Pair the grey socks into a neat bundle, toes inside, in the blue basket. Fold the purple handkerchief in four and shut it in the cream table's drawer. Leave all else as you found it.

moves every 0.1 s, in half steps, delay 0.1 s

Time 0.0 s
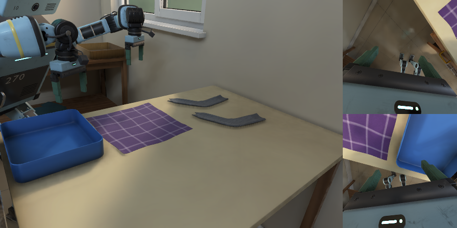C526 R417586450500600499461499408110e350543413 L460578554500600499462500407110e423539621

hold
R500496500 L500496500
R500488500e504508499 L500488500e506510499
R500476500e506508501 L498476500e508510498
R500466500e505498503 L500466500e505498497
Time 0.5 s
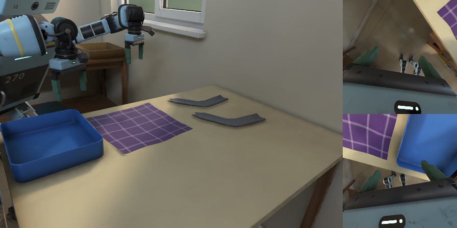C526 R417584450500600499461499408110e351544413 L459576554500600499462500407110e424540621

R499458502e505488505 L500458500500500498500e504488493
R500450500500500498500e506482507 L500450500e504482491
R500446500e506476507 L500446500e504478489
R500448500e504472509 L500448500e502474489
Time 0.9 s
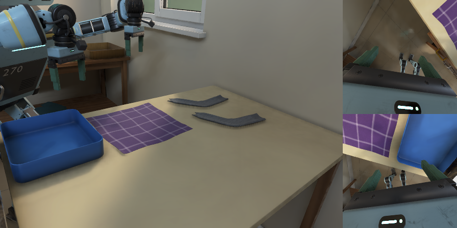C526 R417574450500600499461500408110e352541414 L459565555501600499462500407110e425537619

R500458500e504474507 L500458500e500474492
R500464500e501474506 L500466500e499474496
R502462500e501470506 L500462500e499472494
R502464500e501472506 L500464500e499474494
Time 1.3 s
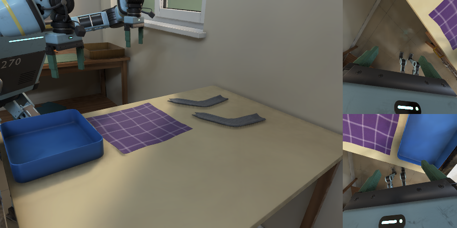C526 R417564450500600499461500408110e352535415 L459556555501600499462500407110e425532618

R500470500e501478506 L500468498e499478496
R500462500e501474506 L500464500e499472496
R500454500498500499500e500466508 L500454500e497466495
R500454500e500464508 L500452500e496466493
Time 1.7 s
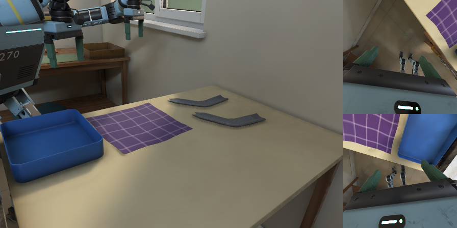C526 R417556450500600499461500408110e353529416 L459547555501600499462500407110e425526616

R498460500e500466508 L500458500e497468495
R500458500e498466509 L500460500500500498500e495468495
R500454500e498462511 L500456498e495464495
R500458500e498464511 L500458500e494464493
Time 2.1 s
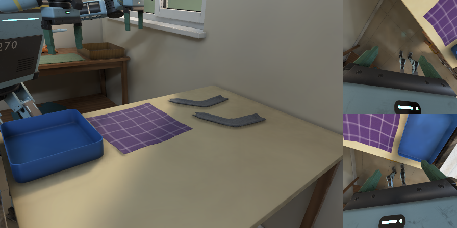C526 R417546450501600499461499408110e352521418 L459537554502600499462500407110e424518615

R500462502e498470511 L500462500e492466494
R500466500e496472511 L500466500e492466494
R502466500e495472514 L500466500e490464494
R502472500e495474515 L500472500500500502500e488464494
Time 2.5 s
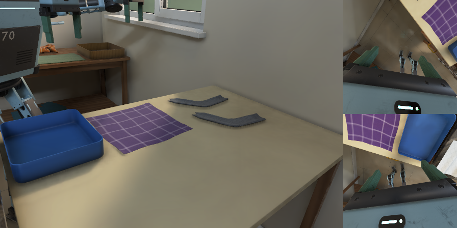C526 R416538450501600499461499408110e352514421 L459529554502600499462500407110e422510613

R500484500e495482515 L502484500e488470494
R502498500500500502500 L502500500500500502500
R502506500 L501506498
hold
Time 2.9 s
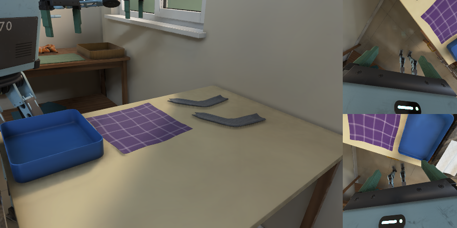C526 R417536450499600499461499408110e351511424 L459528554500600499462499407110e420505612

L500490500
hold
hold
E495508
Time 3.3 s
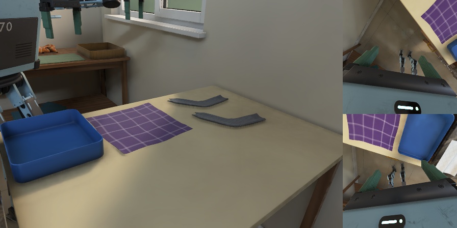C526 R417536450500600499461499408110e351511424 L459527554501600499462499407110e420505612

E482530
E468554
E462565
E469554
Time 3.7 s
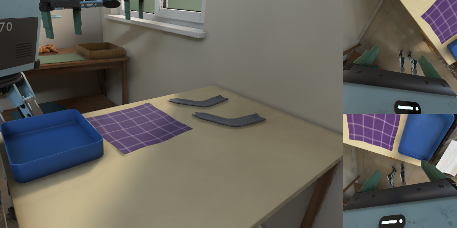C526 R417535450500600499461499408110e351511424 L460527554501600499462499407110e420505612

hold
hold
hold
hold
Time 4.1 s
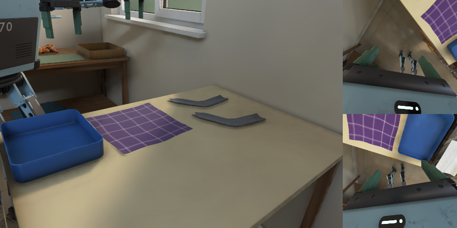C526 R417535450500600499461499408110e351511424 L460527554501600499462499407110e420505612

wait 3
B502501499
B506504497
B511508494
B517512490
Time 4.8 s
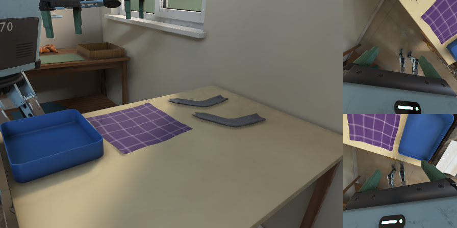C526 R418535450500600499460499408110e352511424 L461526554501600499462499408110e422505612

B524516487
B529520484
B533523482
B538526480
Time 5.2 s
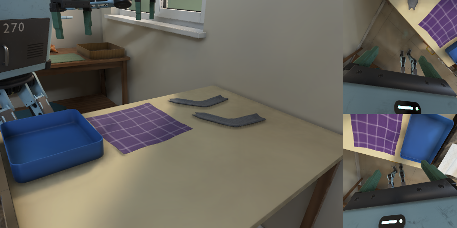C526 R427535448500600499457499410110e359511424 L475527550501600499458499409110e436505610

B542529477
B546531475
B548532474
B551534473
